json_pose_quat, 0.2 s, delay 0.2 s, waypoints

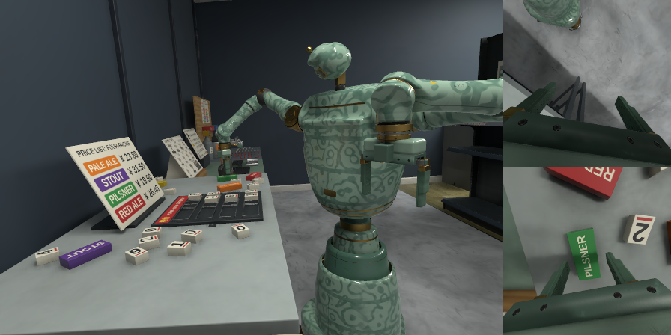R 257 -631 906, -1 0 -100, 36 93 0, 68. L 401 387 1003, 0 -1 -100, 0 100 -1, 110. Base. Camera 968 714 1188, -54 -83 -18, -83 55 -7
{"right": {"position": [0.257, -0.631, 0.906], "rotation": [0.003, -0.184, -0.983, 0.000], "gripper": 0.068}, "left": {"position": [0.401, 0.387, 1.003], "rotation": [0.002, 0.000, 1.000, -0.003], "gripper": 0.110}, "base": [0.000, 0.000, 0.000]}

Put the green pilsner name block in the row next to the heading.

{"right": {"position": [0.256, -0.635, 0.894], "rotation": [0.005, -0.203, -0.979, 0.000]}, "left": {"rotation": [-0.001, 0.000, 1.000, 0.000]}, "base": [0.000, 0.000, 0.001]}
